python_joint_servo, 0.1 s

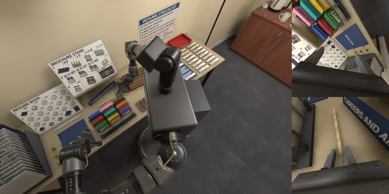R joints 38 61 -122 88 39 -6 -112, 386 -409 18, 65 36 -67, 48 -88 0, 30. L joints 93 32 -98 117 -54 -17 148, 532 73 356, 34 -45 -83, 44 85 -28, 98. Torso joints 920. Base. Camera 158 306 1184, -3 -49 -87, -99 12 -3
right.servo_j([0.656, 1.063, -2.134, 1.530, 0.674, -0.107, -1.949])
right.gripper.move(0.030)
left.servo_j([1.630, 0.551, -1.702, 2.042, -0.941, -0.305, 2.576])
left.gripper.move(0.098)
torso.move(0.920)
base.move(0.000, 0.000, 0.000)

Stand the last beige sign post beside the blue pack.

right.servo_j([0.652, 1.058, -2.133, 1.524, 0.675, -0.109, -1.948])
left.servo_j([1.630, 0.550, -1.702, 2.041, -0.941, -0.304, 2.575])
